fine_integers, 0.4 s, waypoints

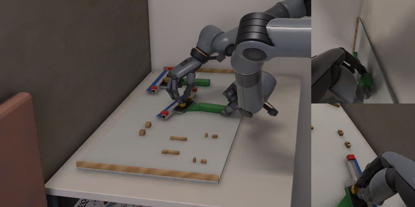R 667 -205 53, 6 3 -100, 84 53 7, 4, tips 12 35 123, 24 54 123, 6 57 124, -13 40 67. L 521 -210 25, 69 -12 -71, -2 98 -18, 10, tips 14 -27 123, 25 -64 125, 6 -45 63, -14 -43 56. Camera 238 1329 650, 30 -88 -36, -95 -30 -5
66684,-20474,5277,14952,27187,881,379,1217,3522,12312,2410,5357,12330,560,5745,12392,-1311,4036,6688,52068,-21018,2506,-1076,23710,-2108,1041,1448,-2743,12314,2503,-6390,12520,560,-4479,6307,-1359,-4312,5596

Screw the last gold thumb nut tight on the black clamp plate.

66709,-20567,3127,23299,20618,617,660,1774,3766,12323,2511,6311,12558,560,5796,12499,-1328,4014,6628,52084,-21015,1991,-1012,23828,-1985,0,2209,-5549,11309,2307,-3540,11247,560,-4481,6297,-1349,-4316,5588
